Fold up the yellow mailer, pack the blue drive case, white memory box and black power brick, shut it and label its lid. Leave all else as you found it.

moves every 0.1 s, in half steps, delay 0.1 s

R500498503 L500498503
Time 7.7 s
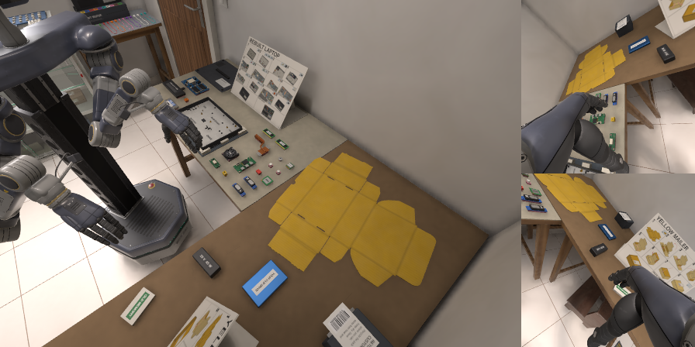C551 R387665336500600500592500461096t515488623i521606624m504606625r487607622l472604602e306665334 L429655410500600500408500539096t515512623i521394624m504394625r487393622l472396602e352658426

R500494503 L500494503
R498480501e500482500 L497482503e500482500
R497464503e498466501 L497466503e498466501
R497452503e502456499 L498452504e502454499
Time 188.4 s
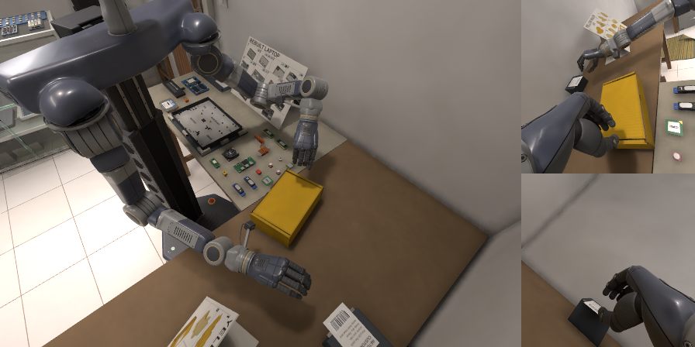C551 R527673299577554466549416479022t515531623i521567625m504568625r487569621l473571609e406673356 L531662398496600496519505598011t515470624i521444626m504443625r488439621l472410609e501651477

R524506476499514499500 L520494493510514501500t500496500i500504499m500505500r500504500
R524506476499516499500m500501500 L520494493510514501500t500496500r500505500
R526516480501510499500e556490522 L525492490513518504500t499496500r500505500
R527526479e553488508 L535490489520524505500t499495500r500505500
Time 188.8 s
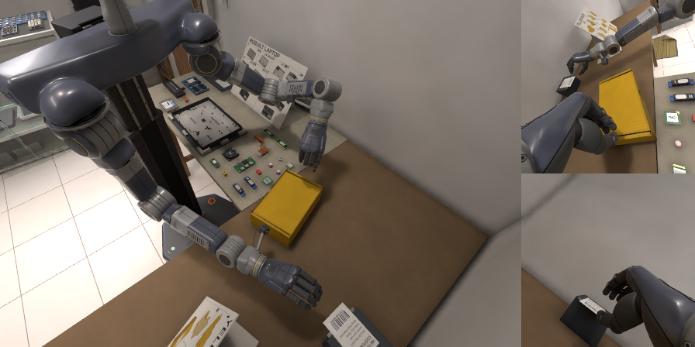C551 R533675293573553457546415474028t515525624i521568626m504568625r487569621l473571609e416672360 L536661397495600504530498595001t516465625i521450625m504449626r488444622l472410609e509644473

R530534476500502500500 L528490490516518504500t500495500
R529538477 L510494495506508500500t500495500
R516526488 Lt500498499i500501500m500501500
R503508497 Lt501493497i500504498m500502499
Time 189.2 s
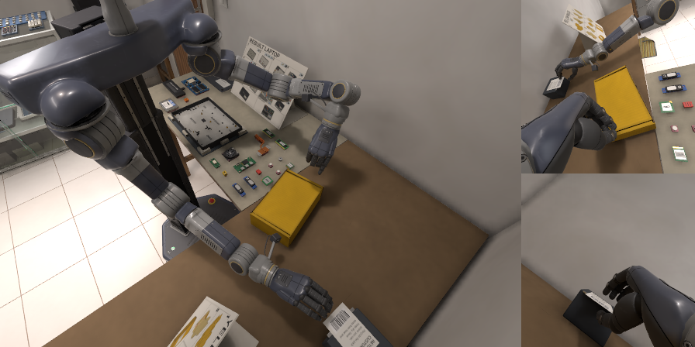C551 R541683288573553456545415472028t515525624i521568626m504569625r487569621l473571609e429668360 L542659395493599515542489590000t515460625i521449626m504449625r488449622l472410609e517635467

R499498501 Lt501488495i499508497m500503498
Lt502484494i499509496m500504498l500501500
L499500499t501493498i499504498m500501499l501500500
Lt501498500i500503499m500500501
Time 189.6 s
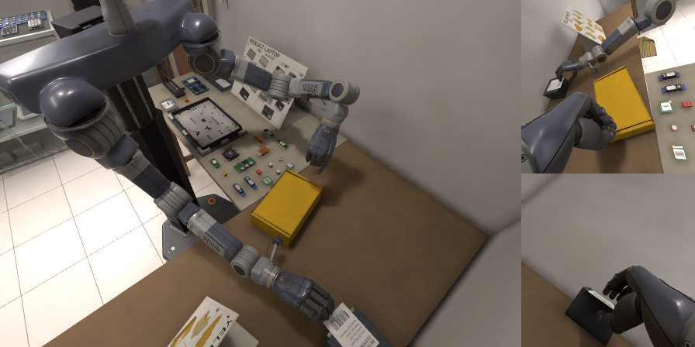C551 R541684288573553456545415473028t515525624i521568626m504569625r487569621l473571609e429668360 L542659396494599514542490590000t514458623i521449625m504451625r488449622l472410609e517636467

Li500503499m501500500l500501500
L496498499t501498499i500503499m500501500l500501500
Lm500501499
Ll500501500
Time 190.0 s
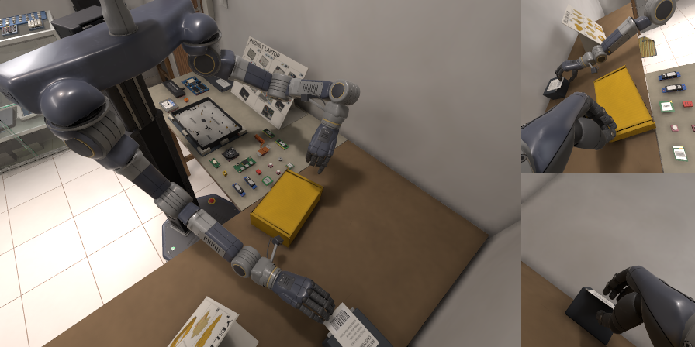C551 R541684288573553456545415472028t515525624i521568626m504569625r487569621l473571609e429668360 L542659395494599514542490590000t515459624i521449626m504450625r488449621l472411609e517636467

hold
hold
R504498493 Ll500501500
R511498485e525490493
R512498481e529486492
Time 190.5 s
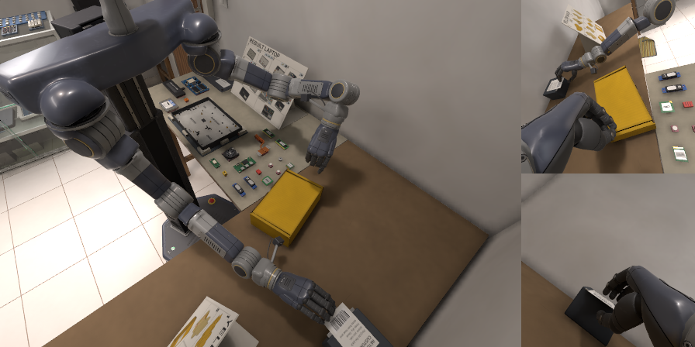C551 R543684287572553456545415472028t515525624i521568626m504569625r487569621l473571609e431667359 L542659395494599514542490590000t515459624i521449625m504451625r488449621l472413609e517636467

R512500484e526486489
R511500483e526486489 Ll500501500
R511498485e524488489
R507498493e515492492
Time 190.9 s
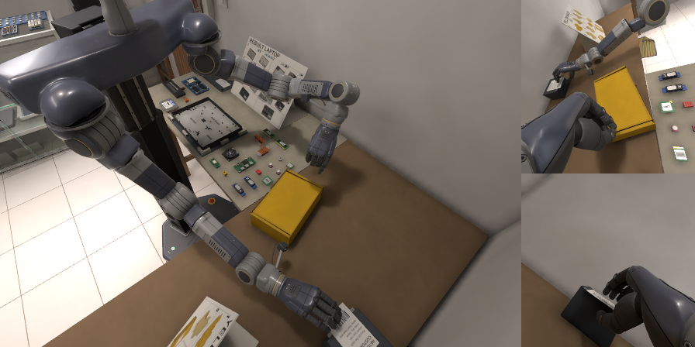C551 R545684283573553456545415473028t515525624i521568626m504569625r487569621l473571609e435665358 L542659395494599514542490590000t515459624i521449625m504451625r488449621l472414609e517636467

Re508496497
R497498500
Ll500501500
Rt500504500i500495500m500496500r500496500l500496500
Rt500505500i500494500m500495500l500495500
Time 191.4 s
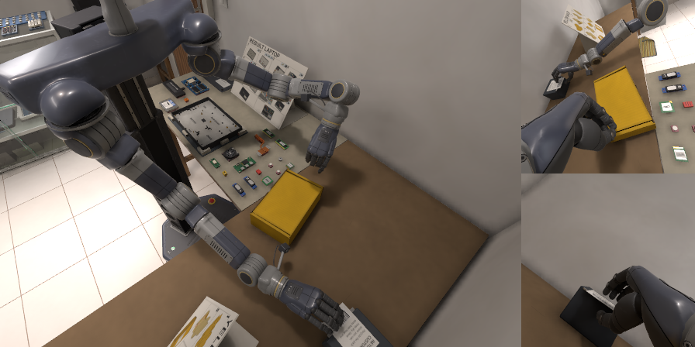C551 R546684283573553456545415472028t515525624i521568626m504569625r487569621l473571609e437664357 L542659395494599514542490590000t515459624i521449625m504451625r488449621l472414609e517636467

Ri500494500r500495500l500495500
Rt500504500i500494500m500495500r500495500l500495500
Rt500504500i500494500m500495500r500495500l500494500
Rt500504500i500494500m500495500r500495500l500494500
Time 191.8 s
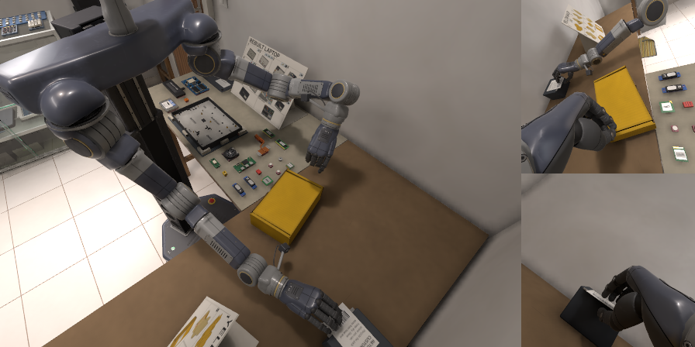C551 R546684283573553456545415472017t515530624i521562626m504563625r487564621l473565609e437664357 L542659395494599514542490590000t515459624i521449625m504451625r488449621l472415609e517636467

Rt500504500i500494500m500495500r500495500l500494500
Rt500504500i500494500m500495500r500495500l500494500
Rt500504500i500494499m500495500r500495500l500494500
Rt500504500i500498499m500495500r500495500l500495500
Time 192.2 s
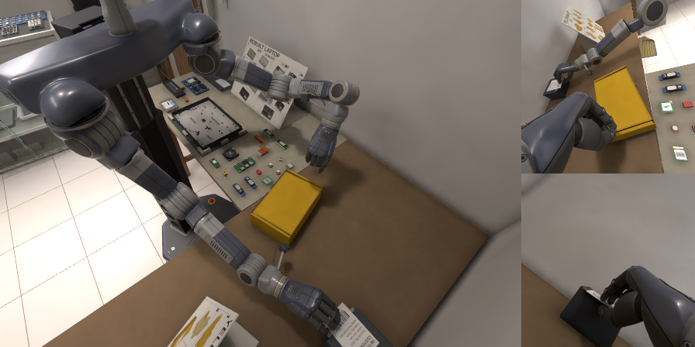C551 R546684283573553456545415472006t515535624i521555626m504557625r487557621l472558610e437664357 L542659395494599514542490590000t515459624i521449625m504451625r488449621l472415609e517636467

R497498500m500495500r500495500
R497488500t500506498i499494498m500499499r500493500l500495500
R497478503t501512495i499491497m500498498
R497474503t501517493i499489496m500497497
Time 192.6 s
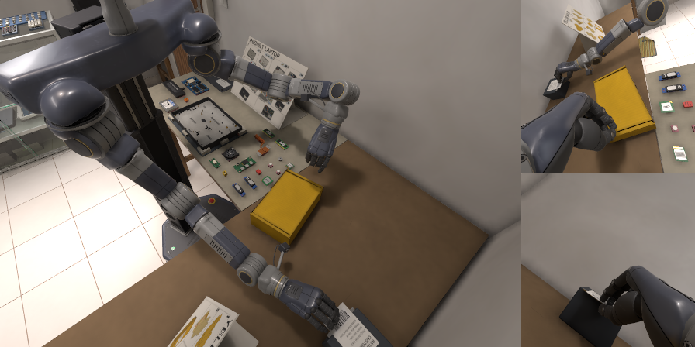C551 R546682283573553456545415472000t515538624i521552626m504553625r487550622l472551610e436665357 L542659395494599514542490590000t515459624i521449625m504451625r488449621l472415609e517636467

R496472504t502514495i499489496e500500506
R495468506i499489496m501496498e500500508
R494462503e499500507
R494452503
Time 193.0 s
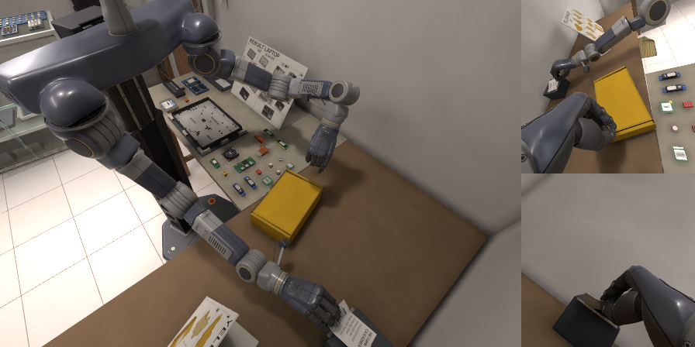C551 R546677284573553456545415473000t515541623i520551625m504553624r487547622l472549610e435665359 L542659395494599514542490590000t515459624i521449625m504451625r488449621l472415609e517636467

R493442505t501512495m500496498
R493438505
R492438509
R484442526499498499500
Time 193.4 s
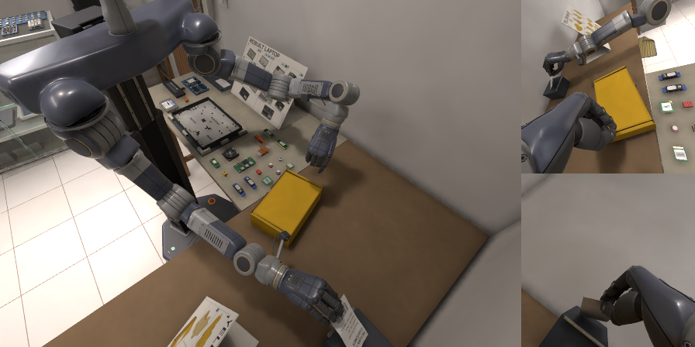C551 R545665284572553456546415472000t515541623i520551625m504553624r487547622l472549610e432667356 L542659395494599514542490590000t515459624i521449625m504451625r488449621l472415609e517636467

R477452546500494500500
R472470572500492500500
R467488595500490500500
R466494602500488500500
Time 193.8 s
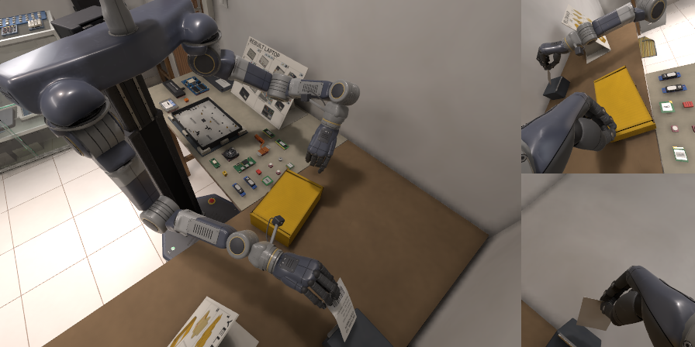C551 R540655297574553459546415474000t515541623i520551625m504553624r487547622l472549610e417671350 L542659395494599514542489590000t515459624i521449625m504451625r488449621l472415609e517636467

R465496598500488500500
R465498595500490500500
R465498595500490500500
R465498595500490500500
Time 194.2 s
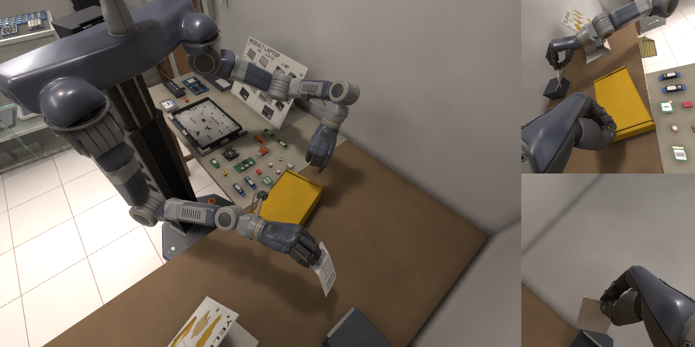C551 R533655316577553464548415477000t515541623i520551625m504553624r487547622l472549610e408673356 L542659395494599514542490590000t515459624i521449625m504451625r488449621l472415609e517636467

R465498595500490500500
R463498596500490500500
R465498595499490499500
R465498595500490500500
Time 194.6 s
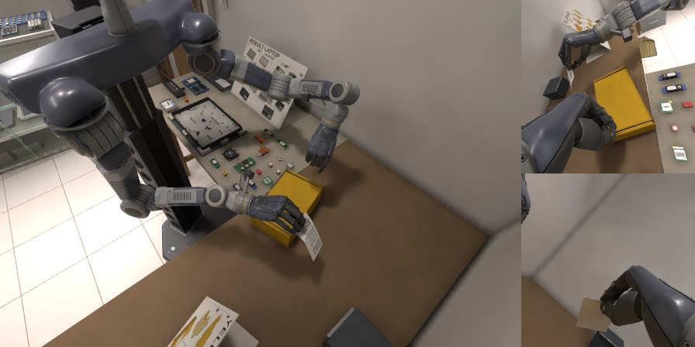C551 R525654337579553470550415481000t515541623i520551625m504553624r487547622l472549610e397673363 L542659395494599514542490590000t515459624i521449625m504451625r488449621l472415609e517635466

R465498595500490500500
R466502594500488500500t502511496m500495498
R466510588500488500500
R477528560e476496497
